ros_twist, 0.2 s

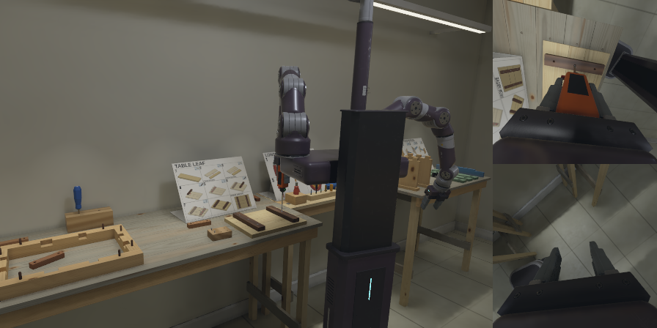R 142 -631 896, 45 -12 -88, -26 -96 0, 55. L 374 67 1024, 0 -1 -100, -97 -24 0, 46. Base. Camera -1053 763 1414, 92 -33 -20, -33 -94 2

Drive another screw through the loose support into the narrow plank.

right_twist: {linear: {x: 0.000, y: 0.000, z: 0.000}, angular: {x: 0.00, y: 0.00, z: 0.00}}
right_gripper: {position: 0.055}
left_twist: {linear: {x: 0.001, y: 0.001, z: -0.023}, angular: {x: 0.00, y: 0.00, z: 0.00}}
left_gripper: {position: 0.036}
cmd_vel: {linear: {x: 0.000, y: 0.000}, angular: {z: 0.00}}
